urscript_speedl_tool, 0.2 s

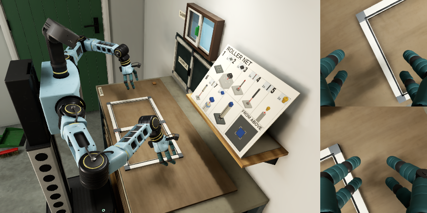R 91 836 734, 46 88 -5, -10 0 -99, 37, tips 19 -26 131, 19 27 131, -19 27 131, -19 -27 131. L -133 795 1312, 29 96 -4, -13 0 -99, 84, tips 18 51 131, 19 -50 131, -19 -51 131, -19 51 131. Base. Camera 937, 3 60 80, 100 -6 0

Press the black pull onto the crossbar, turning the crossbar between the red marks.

halt
